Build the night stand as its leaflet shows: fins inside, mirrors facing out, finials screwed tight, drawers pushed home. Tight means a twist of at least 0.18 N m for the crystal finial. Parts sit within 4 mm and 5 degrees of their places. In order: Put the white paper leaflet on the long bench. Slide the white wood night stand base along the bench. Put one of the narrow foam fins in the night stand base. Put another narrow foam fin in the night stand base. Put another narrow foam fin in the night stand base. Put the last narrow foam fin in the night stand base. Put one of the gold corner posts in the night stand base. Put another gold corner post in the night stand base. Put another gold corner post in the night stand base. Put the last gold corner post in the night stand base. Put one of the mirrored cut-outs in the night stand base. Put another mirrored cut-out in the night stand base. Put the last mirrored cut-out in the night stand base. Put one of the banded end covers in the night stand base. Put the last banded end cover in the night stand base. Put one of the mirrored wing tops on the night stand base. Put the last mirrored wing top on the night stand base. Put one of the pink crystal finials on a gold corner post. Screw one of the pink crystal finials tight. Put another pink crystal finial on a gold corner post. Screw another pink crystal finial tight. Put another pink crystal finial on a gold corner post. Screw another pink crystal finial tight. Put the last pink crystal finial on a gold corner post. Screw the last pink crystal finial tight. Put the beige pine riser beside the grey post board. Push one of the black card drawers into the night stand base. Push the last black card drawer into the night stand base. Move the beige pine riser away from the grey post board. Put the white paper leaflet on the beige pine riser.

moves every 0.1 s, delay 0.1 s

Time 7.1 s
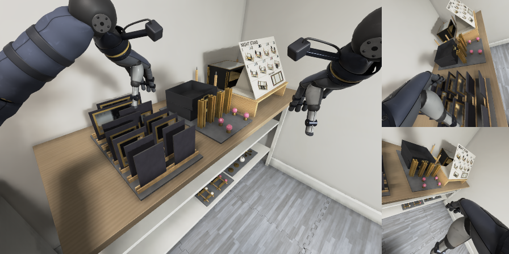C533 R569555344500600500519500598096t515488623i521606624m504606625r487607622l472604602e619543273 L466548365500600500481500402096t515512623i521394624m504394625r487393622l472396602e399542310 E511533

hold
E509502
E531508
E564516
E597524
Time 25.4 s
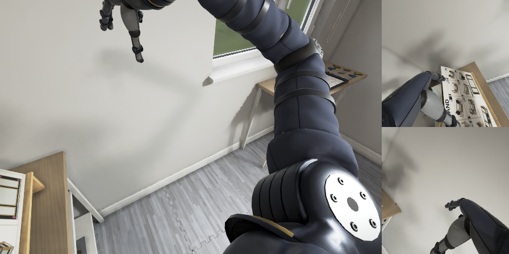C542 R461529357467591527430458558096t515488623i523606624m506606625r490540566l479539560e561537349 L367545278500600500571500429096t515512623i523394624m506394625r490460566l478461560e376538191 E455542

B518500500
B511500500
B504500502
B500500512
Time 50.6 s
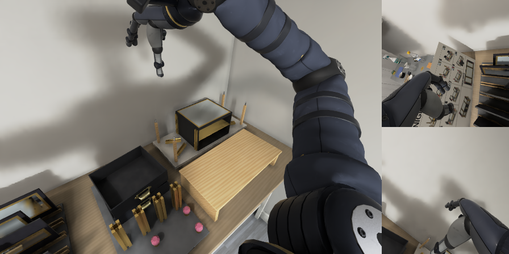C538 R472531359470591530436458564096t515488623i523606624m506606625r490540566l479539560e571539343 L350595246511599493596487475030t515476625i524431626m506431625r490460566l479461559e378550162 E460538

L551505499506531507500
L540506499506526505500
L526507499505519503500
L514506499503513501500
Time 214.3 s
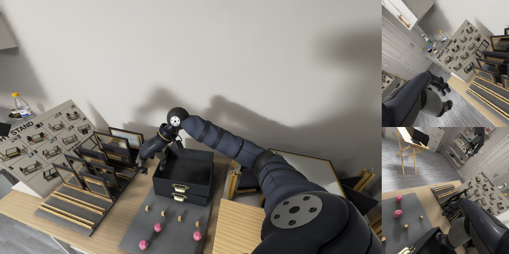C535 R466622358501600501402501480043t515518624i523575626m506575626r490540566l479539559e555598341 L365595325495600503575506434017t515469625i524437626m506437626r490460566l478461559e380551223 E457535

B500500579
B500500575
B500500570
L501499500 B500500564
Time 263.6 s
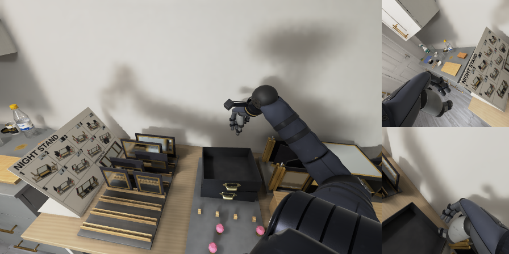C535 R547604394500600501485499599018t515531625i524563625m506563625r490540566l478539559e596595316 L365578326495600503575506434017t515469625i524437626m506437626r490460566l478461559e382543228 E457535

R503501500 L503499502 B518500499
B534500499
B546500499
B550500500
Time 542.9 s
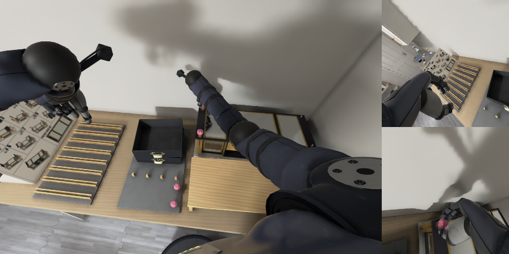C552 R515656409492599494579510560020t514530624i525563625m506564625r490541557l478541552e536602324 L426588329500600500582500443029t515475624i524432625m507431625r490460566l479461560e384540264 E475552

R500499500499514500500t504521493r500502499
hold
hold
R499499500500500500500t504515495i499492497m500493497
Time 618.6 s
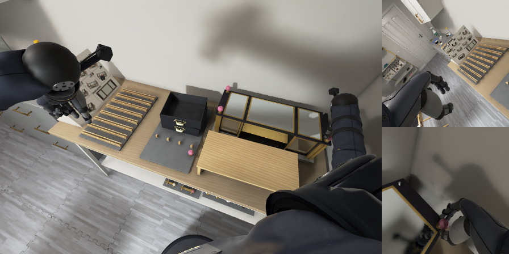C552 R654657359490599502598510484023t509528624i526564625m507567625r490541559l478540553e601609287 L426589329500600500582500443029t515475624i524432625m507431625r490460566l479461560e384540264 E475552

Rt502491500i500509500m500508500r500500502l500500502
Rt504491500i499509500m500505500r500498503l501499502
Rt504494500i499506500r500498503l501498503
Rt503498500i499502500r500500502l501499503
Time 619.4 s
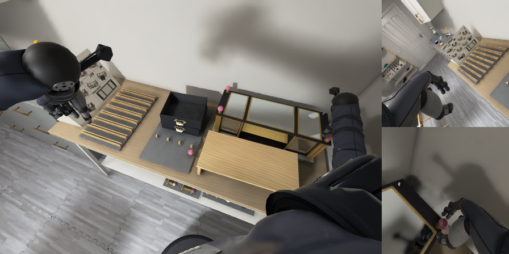C552 R654655359490599502598510484041t514519624i524575625m507574625r491539564l479538558e602609287 L426589329500600500582500443029t515475624i524432625m507431625r490460566l479461560e384540264 E475552

R500474499l500500501
R500474500r499501501l500501501
R500479500
R500487500r500501501
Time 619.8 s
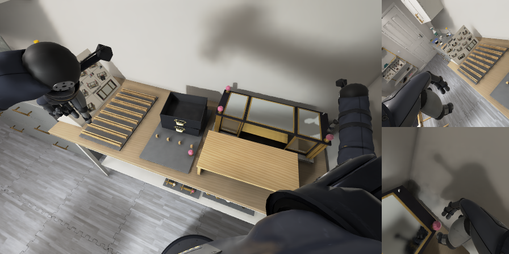C552 R654645359490599503598510484041t514519624i524575625m507574625r490540565l479539559e604607288 L426589329500600500582500443029t515475624i524432625m507431625r490460566l479461560e384540264 E475552

hold
R500499500
hold
Rm500499500
R500501500500497500500t501502500i500499500
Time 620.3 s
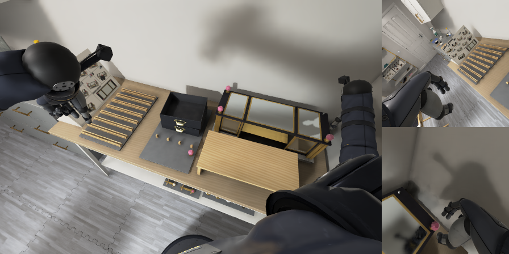C552 R654643359490599502598510484041t514519624i524575625m507574625r490540566l479539559e604606288 L426589329500600500582500443029t515475624i524432625m507431625r490460566l479461560e384540264 E475552

R500504500500491500500t501507499i500497499m500497499r500500498l500500499
R500507500500483500500t501502500i500499500m500499500r499500500l501500500
R500510500500476500500t500499500r500500501l500500501e507502480
R500512500500471501500t500497501m500501501l500500501
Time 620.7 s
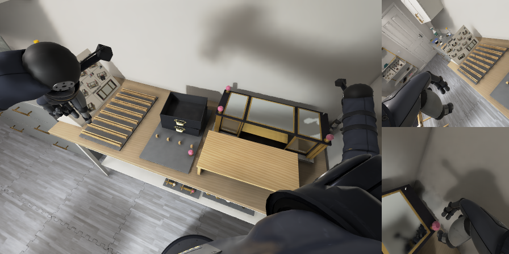C552 R654646359490599500599510507036t515522624i524573625m507573625r490540566l479539559e606607282 L426589329500600499582500443029t515475624i524432625m507431625r490460566l479461560e384540264 E475552

R500513499500469500500m499500500
R500513500500473500500t500502500i500499500m500498500
R499514500500480500500t501507499i499497500m500496499r500500497l500500498
R499515500500488500500t500501500i500499500m501500500r499500500l501500500
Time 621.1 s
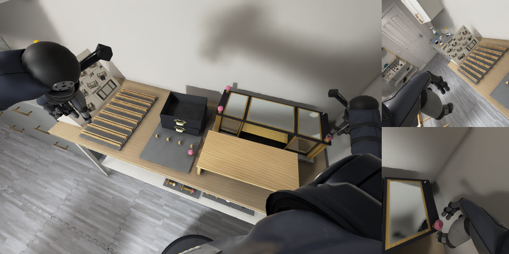C552 R654652359490599495589511544034t515523624i524572625m506571625r490540566l478539559e608607275 L426588329500600500582500443029t515475624i524432625m507431625r490460566l479461560e384540264 E475552

R500516500t500498500m500501500r500500501
R500512500l500500501
hold
hold
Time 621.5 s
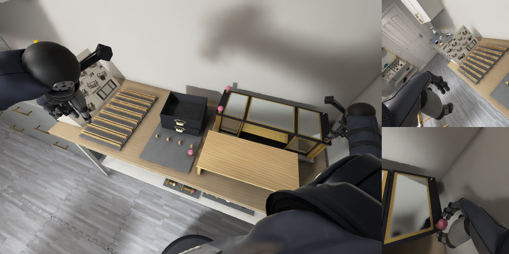C552 R654657359491599494587511548036t515522624i524572625m506572625r490540566l479539560e607608275 L426588329500600500582500443029t515475624i524432625m507431625r490460566l479461560e384540264 E475552

hold
Rm500499500
Rt500508500i500491500m500491500
Rt500503500i500499500m500499500r500500499
Rt501514497i499494499m500494498r500500498l500500498
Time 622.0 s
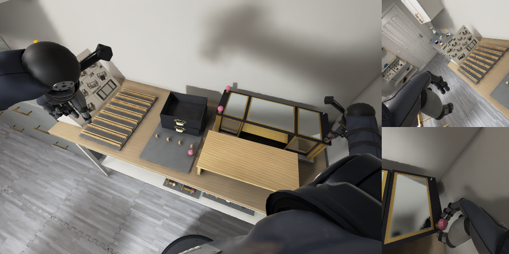C552 R654656359491599495587511548028t515525624i524568625m506567625r490540566l479539560e607608275 L426588329500600500582500443029t515475624i524432625m507431625r490460566l479461560e384540264 E475552

Rt500503500i500495500m500499500r499500500l501500500
Rt500496501i500496501m500501501r500500501
R500500500t500505499i500498499m500497499r499500500l501500500
Rt502518495i498492497m499491497r500500497l500500497
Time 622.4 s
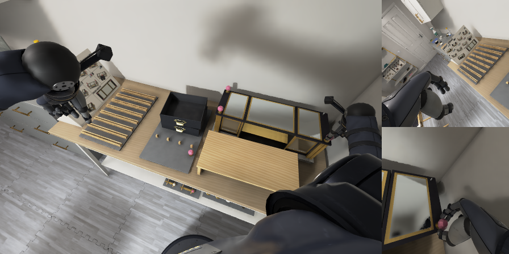C552 R654656359491599495587511548026t515526624i524566626m506567625r490540566l479539560e607608275 L426588329500600500582500443029t515475624i524432625m507431625r490460566l479461560e384540264 E475552

Rt501517495i499493497m499492497
R500500500500502500500t502517494i499492497m500493497r500500497
R500500500500506500500t502518494i499491497m500492497r500500497l501501498
R500499500500511500500t502521493i498489497m500490496l501501498
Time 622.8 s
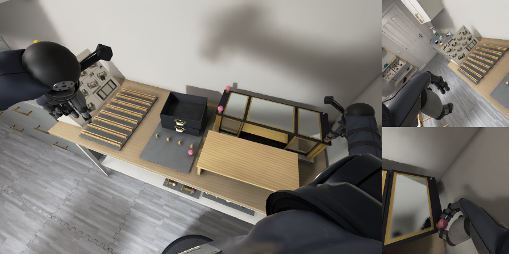C552 R654657359490599495589511544021t514530623i524565624m506565624r490540562l479540556e606609275 L426588329500600500582500443029t515475624i524432625m507431625r490460566l479461560e384540264 E475552

R500499500500516500500t503524492i498488497m499488496r500500497l501501498
R500500499500519500500t505527490i498487496m499487495l500500498
R500500499500519500500t507529489i498486496m499486495r500501497l500500498
R500500499500519500500t509528489i498487496m500485494l500500498
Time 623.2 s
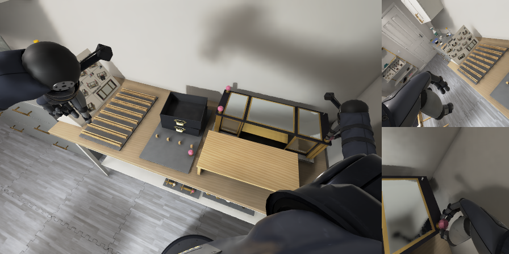C552 R654657359490599498597511521020t510530623i524563625m506566625r490540559l479540553e604610280 L426589329500600500582500443029t515475624i524432625m507431625r490460566l479461560e384540264 E475552

R500500498499521500500t511527490i497488496m500485494r500501498l500501498
R500500498499519500500t513526490i497489496m499486494r500501498
R500500498499516500500t514525491i497491496
R499500498499510501500t515524491i498492497r500501499l500501499
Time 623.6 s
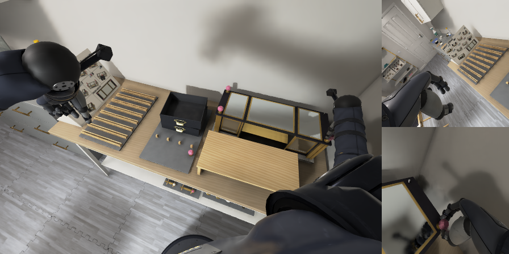C552 R654657359490599500599510495020t508530623i524562624m506566625r490542556l478541551e601610285 L426589329500600499582500443029t515475624i524432625m507431625r490460566l479461560e384540263 E475552

R500499498500505501500t516523492m499486495r499502499
Rm500487495
R500500499t513523492i497490497
hold
R500500499500503500500
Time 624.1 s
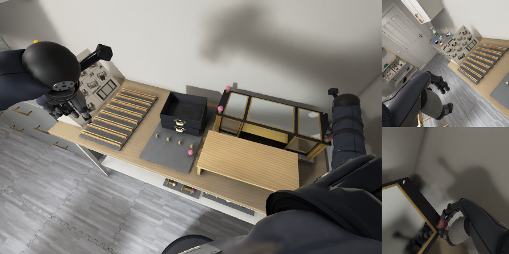C552 R654657359489599501599511492020t512530623i524563625m506566625r490543556l478542551e601610287 L426588329500600500582500443029t515475624i524432625m507431625r490460566l479461560e384540264 E475552

R500500499500505500500
R500500499499507500500e501497505
R500500499499508500500
R500499499500506500500
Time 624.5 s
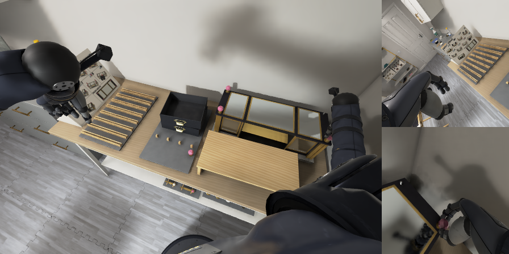C552 R654656359490599501598510485020t512530623i524563625m506566625r490543556l478542551e601609288 L426588329500600500582500443029t515475624i524432625m507431625r490460566l479461560e384540264 E475552

Rt513524491
hold
hold
R500500499500504500500
R500500499500507500500
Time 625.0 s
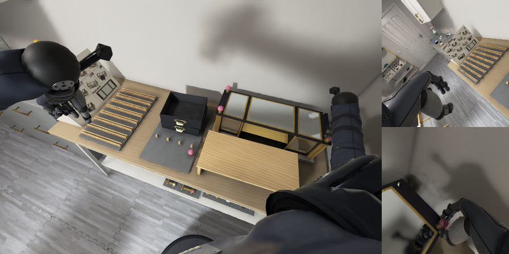C552 R654656359490599502598510481019t513530623i524563624m506566625r490543556l478542551e601609289 L426588329500600500582500443029t515475624i524432625m507431625r490460566l479461560e384540264 E475552

R500499499499509501500
R500499499499508501500
R500500499500505500500t514523491i498491497
R499499498
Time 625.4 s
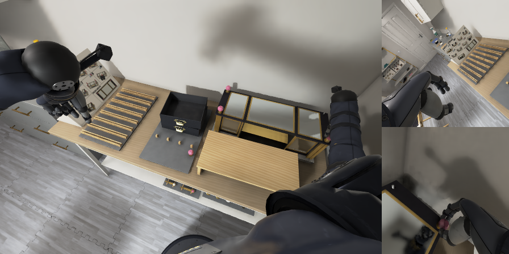C552 R654656359490599503595511472019t513530623i524563624m506566625r490543556l478542551e600608291 L426588329500600499582500443029t515475624i524432625m507431625r490460566l479461560e384540263 E475552

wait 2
Rt510518494i498493498m499490496
Rt504506499i499498500m500496499
Rt500499500i500501500m500501500
Rt500498500i500502500m500502500
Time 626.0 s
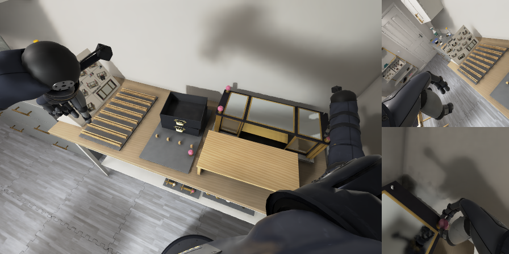C552 R654656359490599503595510472021t514529624i525564625m506566625r490543556l478542551e600608291 L426588329500600499582500443029t515475624i524432625m507431625r490460566l479461560e384540264 E475552

R500500499t500497500i500503500m500503500
Rt500496500i500504500m500504500
Rt501492500i500508500m500506500r500498504l500498503
Ri499507500r500499504l500499503
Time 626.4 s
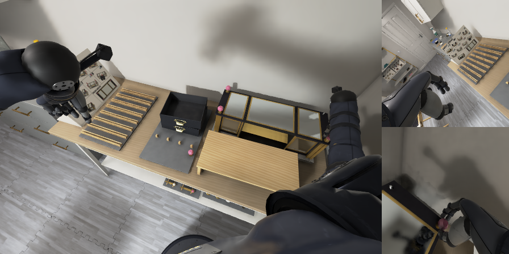C552 R654657359490599503595511471032t514524624i525570625m506572625r490542557l478542551e600608292 L426588329500600500582500443029t515475624i524432625m507431625r490460566l479461560e384540264 E475552

Rr500498507l501498505
Rr500499504l501499503
R500498500r500500503
R500493500r500500502l500500502
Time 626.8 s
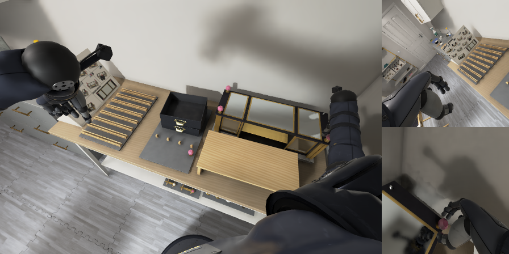C552 R654656359490599503595511471040t514520624i524574625m506574625r490541563l478540556e600608292 L426588329500600500582500443029t515475624i524432625m507431625r490460566l479461560e384540264 E475552

R500485500r500500502
R500477500r500500502
R500473500r500500502l501500502
R500476500
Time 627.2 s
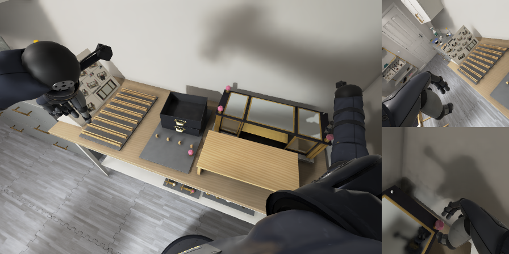C552 R654649359490599503595511471040t514519624i524574625m506574625r490541565l478540558e601607292 L426588329500600500582500443029t515475624i524432625m507431625r490460566l479461560e384540264 E475552

R500482499r500499501
R500490500
hold
hold
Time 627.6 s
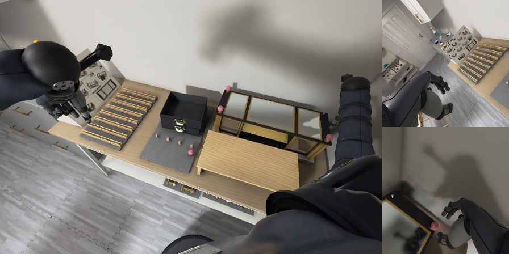C552 R654643359490599503595511471040t514519624i524574625m506574625r490540566l479540559e602606292 L426588329500600500582500443029t515475624i524432625m507431625r490460566l479461560e384540264 E475552

hold
R494500500500496500500t501499500i500501500m500501500
R486500500500491500500
R474500500500486500500
R463500501500482500500
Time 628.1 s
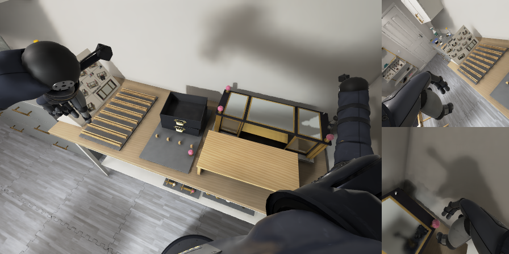C552 R651643359490599502597511477041t515519624i524575625m506575625r490540566l479540559e602607290 L426588329500600500582500443029t515475624i524432625m507431625r490460566l479461560e384540264 E475552

R451501501500479500500e493514478
R443502501500477501500e493514478
R439502501500476501500e491514481
R438503502500477501500e490512485
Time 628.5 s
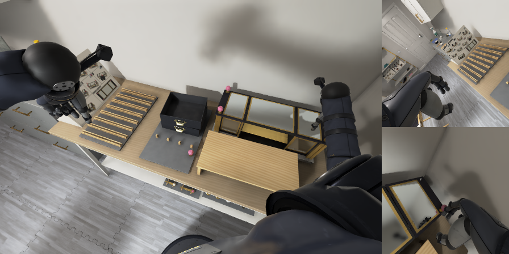C552 R629643360490599499599511511042t515518624i524575625m506575625r490540566l479540559e598615279 L426589329500600499582500443029t515475624i524432625m507431625r490460566l479461560e384540264 E475552

R439503503500477500500e491509488
R438504502500477500500e492508491
R438504502500478501500
R439505502500478501500
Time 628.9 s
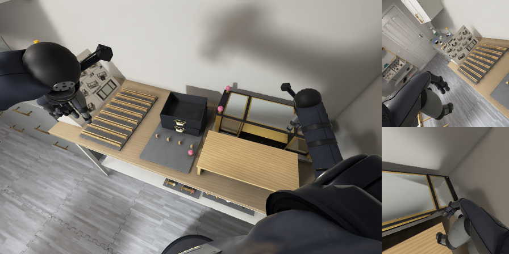C552 R605645361491600496591510540042t515518624i524575625m506575625r490540566l479540559e595618276 L426589329500600500582500443029t515475624i524432625m507431625r490460566l479461560e384540264 E475552

R439505502500478501500
R439506502500478501500
R439507502500478501500e492504506
R439507502500478501500e491503508
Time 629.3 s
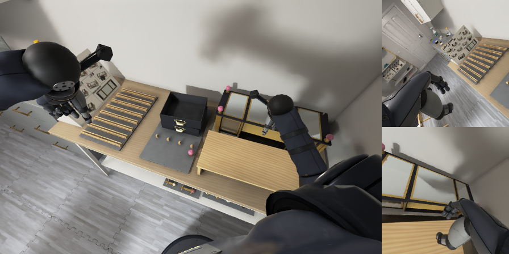C552 R579647361493599493574510567042t515518624i524575625m506575625r490540566l479540559e591621275 L426589329500600500582500443029t515475624i524432625m507431625r490460566l479461560e384540264 E475552

R439508502500478501500e488504510
R439509502500478501500
R439510501500478500500
R440512502500478500500
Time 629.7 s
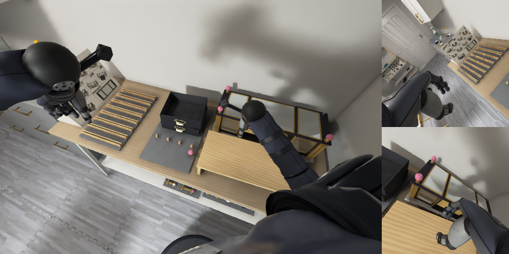C552 R549651362496599490544511589042t515518624i524575625m506575625r490540566l479540559e584623281 L426589329500600500582500443029t515475624i524432625m507431625r490460566l479461560e384540264 E475552

R441514502500478501500
R441516502500478501500
R442519501500478501500
R443523501500478501500
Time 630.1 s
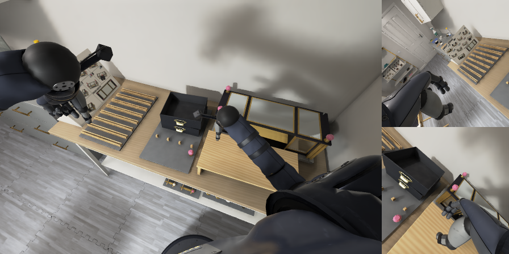C552 R524657363499599489513511599042t515518624i524575625m506575625r490540566l479540559e574626287 L426589329500600500582500443029t515475624i524432625m507431625r490460566l479461560e384540264 E475552

R447529502500478501500
R454535502501479501500
R468540501501483501500
R483542500500489501500e494501502
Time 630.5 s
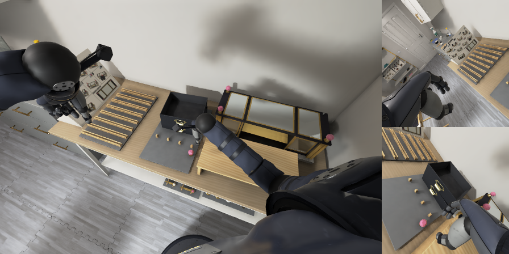C552 R502670363502599489481511598042t515518624i524575625m506575625r490540566l479540559e566627290 L426589329500600500582500443029t515475624i524432625m507431625r490460566l479461560e384540264 E475552

R494535500500495501500
R500525500
R502514500
hold
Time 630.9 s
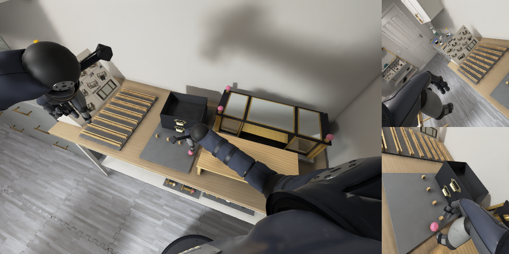C552 R499683363502599489474511596042t515518624i524575625m506575625r490540566l479540559e564627290 L426588329500600500582500443029t515475624i524432625m507431625r490460566l479461560e384540264 E475552

hold
hold
hold
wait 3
R501508500
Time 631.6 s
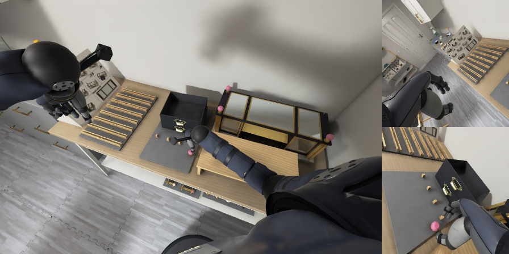C552 R500684363502599490474511596042t515518624i524575625m506575625r490540566l479540559e564627290 L426588329500600500582500443029t515475624i524432625m507431625r490460566l479461560e384540264 E475552

R501516499
R500521498500499499500
R500521499
R500520500
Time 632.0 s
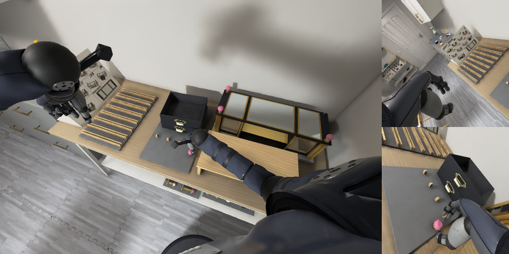C552 R500691363503599490473511596042t515518624i524575625m506575625r490540566l479540559e563628289 L426588329500600500582500443029t515475624i524432625m507431625r490460566l479461560e384540264 E475552

R500517500
R500510500
hold
hold
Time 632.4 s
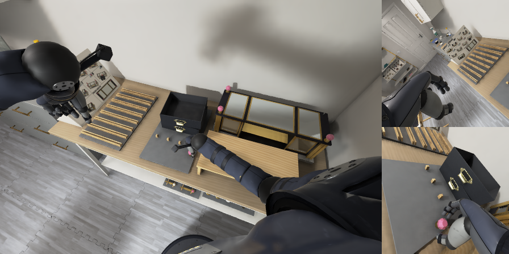C552 R500697363503599490473511596042t515518624i524575625m506575625r490540566l479540559e561628289 L426588329500600500582500443029t515475624i524432625m507431625r490460566l479461560e384540264 E475552

Rt500503500i500497500m500496500
Rt500504500i500496500
Ri500496500m500495500
Rt500503500i500496500m500495500
Ri500496500m500496500
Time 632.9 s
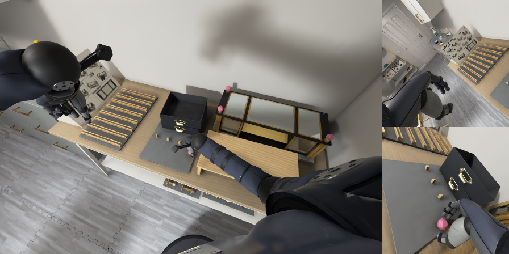C552 R500697363503599490473511596035t515522624i524571625m506571625r490540566l479540559e561628289 L426588329500600500582500443029t515475624i524432625m507431625r490460566l479461560e384540264 E475552

Rt500502500i500496500m500495500
Rt500503500i500496500m500496500
Ri500496500m500495500
Rt499503500i500496500m500495500
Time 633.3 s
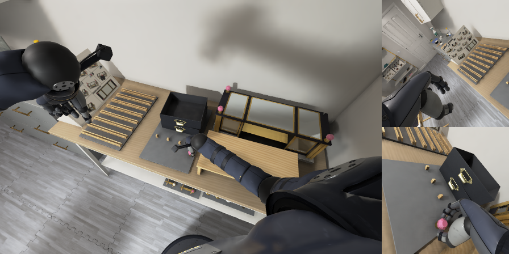C552 R500697363503599490473511596026t516525624i524566625m506565625r490540566l479540559e561628289 L426588329500600500582500443029t515475624i524432625m507431625r490460566l479461560e384540264 E475552

Rt499498500i500496500m501500500
Rt500499500i499500500m500499499
Rt501506499i499499499m500497498r500500499
Rt501512498i499497499m499495498r500500497l500500497
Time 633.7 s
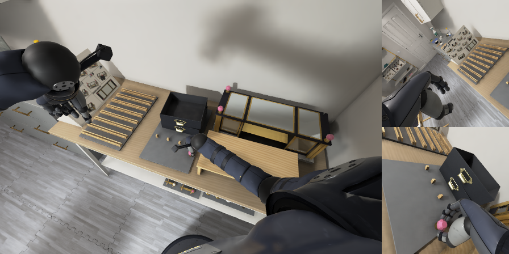C552 R500697363503599490473511596025t515523624i524563625m507563625r490540566l479540559e561628289 L426588329500600500582500443029t515475624i524432625m507431625r490460566l479461560e384540264 E475552

Rt501509499m500496499
Rt501508499i500496499r500500497
Rm500495499r500500497l501501498
Rt500509498i499494499m500494498l501501498
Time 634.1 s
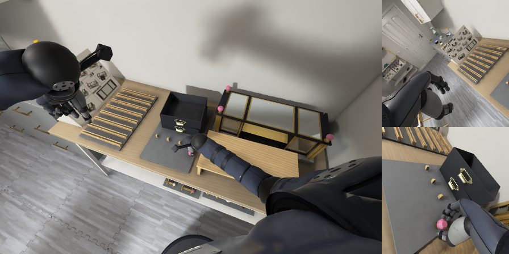C552 R500697363503599490473511596023t516526624i524563625m506562625r490540563l479540556e561628289 L426588329500600500582500443029t515475624i524432625m507431625r490460566l479461560e384540264 E475552

Rt500510498r500500497l501501498
Rl500500498
R500500499r500501497l500500498
hold
